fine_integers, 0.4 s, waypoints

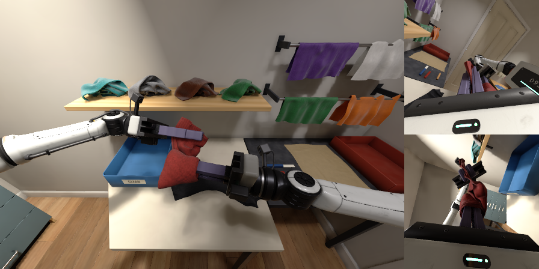R 370 52 316, 24 97 0, 17 -4 -99, 4. L 441 8 352, -23 -97 0, -73 17 66, 5. Base. Head 0 38. Camera 156 0 577, 79 0 -61, 0 -100 0
36967,5158,31563,-15767,548,-3246,396,44086,804,35187,13684,-8184,4761,466,0,0,0,-20,6590

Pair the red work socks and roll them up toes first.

36965,5181,31543,-15778,543,-3253,394,41149,1913,38493,11604,-11685,8473,489,-2,-1,0,-25,6590
